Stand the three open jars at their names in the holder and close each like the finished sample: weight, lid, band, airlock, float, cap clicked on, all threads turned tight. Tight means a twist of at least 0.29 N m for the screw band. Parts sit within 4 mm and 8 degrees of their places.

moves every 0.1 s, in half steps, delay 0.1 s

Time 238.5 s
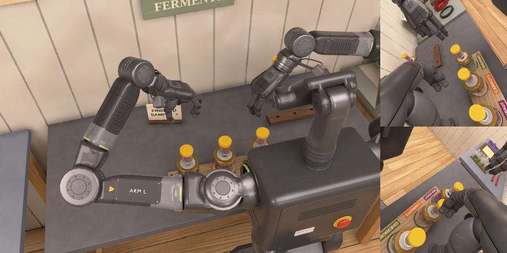C548 R549703447501600499414501449053t515513624i524581625m506581625r490541566l479539559e645666466 L486692431501600499408500460052t515487624i524420625m506419625r490460566l478461559e428682368

R502454500501548502500
R502466499501536502500
R502474499500526500500
R502484500
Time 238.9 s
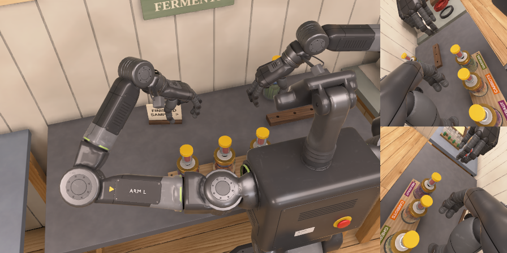C548 R549693447500600500401500487053t515513624i524581625m506581625r490541566l479539559e649657460 L486692431501600499408500460052t515487624i524420625m506419625r490460566l478461559e428682368

hold
hold
hold
hold
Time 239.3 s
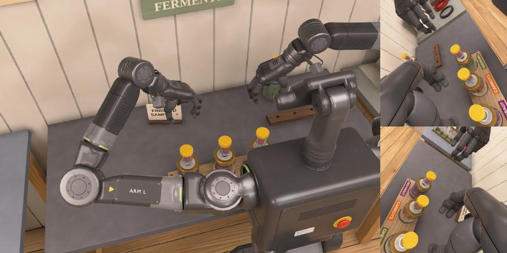C548 R549691447500600499400500493053t515513624i524581625m506581625r490541566l479539559e649655459 L486692431501600499408500460052t515487624i524420625m506419625r490460566l478461559e428682368

hold
hold
hold
hold
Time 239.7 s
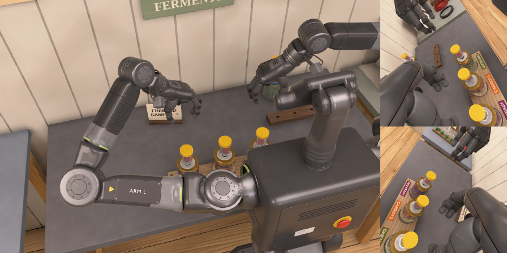C548 R549691447500600500400500492053t515513624i524581625m506581625r490541566l479539559e649655459 L486692431501600499408500460052t515487624i524420625m506419625r490460566l478461559e428682368

hold
hold
